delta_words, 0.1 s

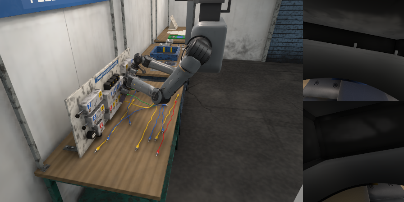R -192 693 1579, -37 93 8, 22 0 97, 14. L -239 763 1361, -36 93 9, 22 0 97, 14. Base. Camera 871, -1 49 87, 100 2 0

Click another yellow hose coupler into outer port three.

R left 3 up 3 tipleft 1 close 14 L left 6 up 5 near 1 tipaway 1 ccw 1 close 14 B500500500
